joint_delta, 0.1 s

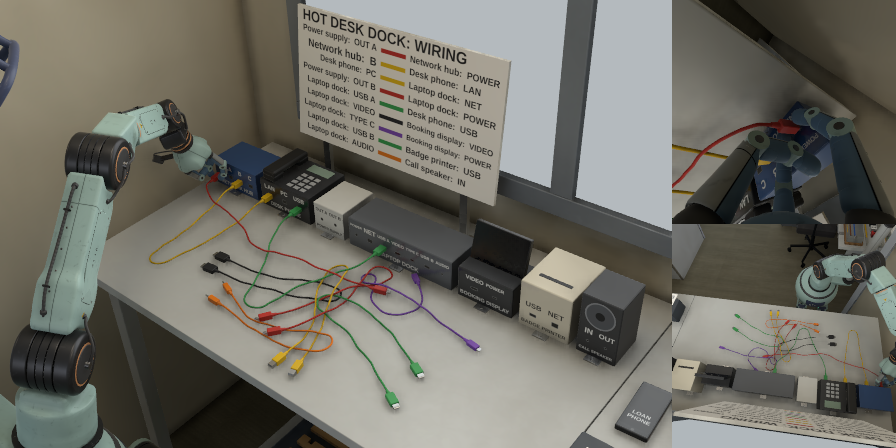R joints -32 30 71 -28 46 40, 637 298 39, 48 1 -88, 88 9 47, 29, tips 0 29 102, 17 9 147, -17 9 147. Torso joints 41. Base. Camera -498 -1188 1179, 59 56 -58, 65 -76 -7

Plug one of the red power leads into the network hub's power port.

R500507481522528491499t500500499i500500500m501500500 B500500500
